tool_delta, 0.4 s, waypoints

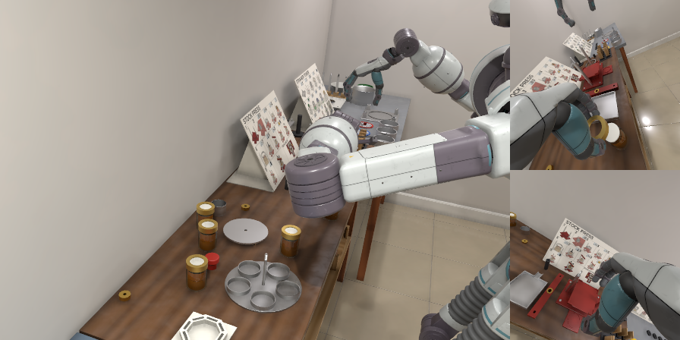R 446 526 1773, 0 100 0, -92 0 38, 80, tips 21 7 153, 34 108 154, 9 108 154. L 310 708 1443, 0 100 -1, 3 -1 -100, 50, tips 22 -22 153, 34 -92 155, 9 -93 154. Base. Camera 862, 3 43 90, 100 -7 0

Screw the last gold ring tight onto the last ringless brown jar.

R501500499t500499500i501501500m500500500 L505496501500499498485t502474495i498513498m500513497 B500500500
